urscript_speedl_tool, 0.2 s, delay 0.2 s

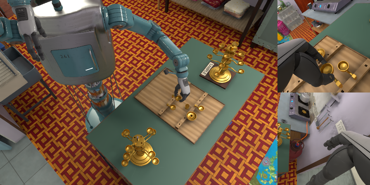R -377 484 527, 0 100 0, 15 0 -99, 96, tips 15 -12 123, 21 106 124, 4 106 125. L 168 1007 603, -25 96 -11, -53 -4 85, 16, tips 15 -23 124, 15 -66 125, 7 -44 66. Base. Camera 1939, -5 84 54, 100 7 0

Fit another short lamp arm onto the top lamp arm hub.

speedl(in_tool([0.000, 0.000, 0.000, 0.00, 0.00, 0.00]), a=5) # right
rq_move(0) # right
set_thumb([0.000, 0.000, 0.000]) # right
set_index([0.000, 0.000, 0.000]) # right
set_middle([0.000, 0.000, 0.000]) # right
speedl(in_tool([0.236, -0.100, -0.103, 0.01, -0.03, -0.02]), a=5) # left
rq_move(251) # left
set_thumb([0.000, 0.000, 0.000]) # left
set_index([0.000, 0.000, 0.000]) # left
set_middle([0.000, -0.003, -0.005]) # left
set_base([0.000, 0.000, 0.00])
